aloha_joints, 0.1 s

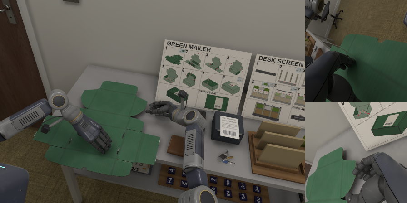R joints 43 73 -64 48 112 -57 33, 701 -230 820, 8 94 -33, 93 -19 -32, 41, tips 15 19 124, 21 75 125, 4 75 125, -12 75 122, -28 77 109. L joints 18 78 -70 70 101 -80 -80, 520 -23 765, 27 -13 -95, 54 84 4, 96, tips 15 12 123, 20 -105 124, 4 -106 125, -13 -106 122, -28 -104 102. Torso joints 342. Base. Camera -58 -279 1568, 73 4 -68, 12 -99 6
[0.313, 1.360, -1.218, 1.221, 1.760, -1.393, -1.397, 1.00, 0.015, 0.012, 0.123, 0.020, -0.105, 0.124, 0.004, -0.106, 0.125, -0.013, -0.106, 0.122, -0.028, -0.104, 0.102, 0.757, 1.281, -1.123, 0.836, 1.949, -0.986, 0.583, 0.42, 0.015, 0.019, 0.124, 0.021, 0.075, 0.125, 0.004, 0.075, 0.125, -0.012, 0.075, 0.122, -0.028, 0.077, 0.109, 0.342, 0.000, 0.000, 0.000]

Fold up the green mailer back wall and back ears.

[0.385, 1.347, -1.267, 1.384, 1.662, -1.270, -1.369, 1.00, 0.015, 0.011, 0.124, 0.021, -0.105, 0.124, 0.004, -0.106, 0.125, -0.012, -0.106, 0.122, -0.028, -0.104, 0.103, 0.749, 1.291, -1.137, 0.837, 1.935, -0.975, 0.611, 0.43, 0.015, 0.019, 0.124, 0.021, 0.074, 0.126, 0.004, 0.075, 0.125, -0.012, 0.075, 0.122, -0.027, 0.077, 0.109, 0.341, 0.000, 0.000, 0.000]
